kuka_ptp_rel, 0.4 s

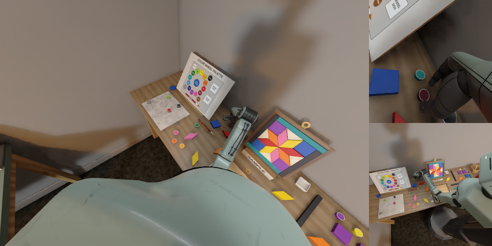R joints 3 21 97 12 -83 -17, 691 23 40, 0 0 -100, 96 28 0, 24, tips 19 25 149, 19 86 150, 8 52 90, -13 49 80. Torso joints 576. Base. Camera 92 36 765, 49 29 -82, 51 -86 0

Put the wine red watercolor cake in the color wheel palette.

PTP_REL {A1 -0.11, A2 -0.86, A3 -2.07, A4 0.03, A5 2.88, A6 -0.51}
GRIP(13.1)
SET_thumb({thumb_x 0.1, thumb_y 4.3, thumb_z 0.0})
SET_index({index_x 0.5, index_y -6.7, index_z 0.1})
